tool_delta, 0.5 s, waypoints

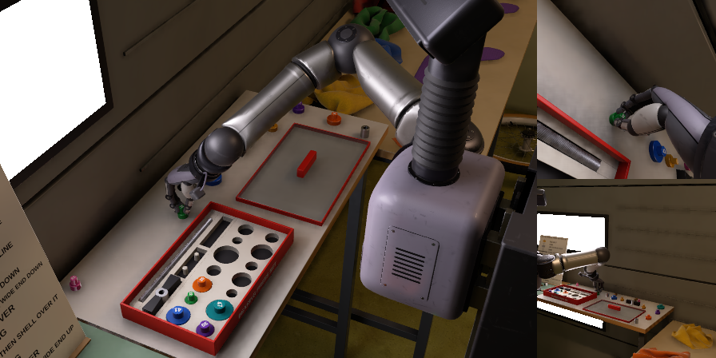R -168 889 1053, -1 100 0, -85 0 52, 5, tips 13 31 105, 20 49 106, 5 49 105, -9 34 55. Base. Camera 914, 0 61 79, 100 0 0

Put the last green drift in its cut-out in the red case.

R516450449501500520495t501508498i499497499m500495498r500500497 B500501500
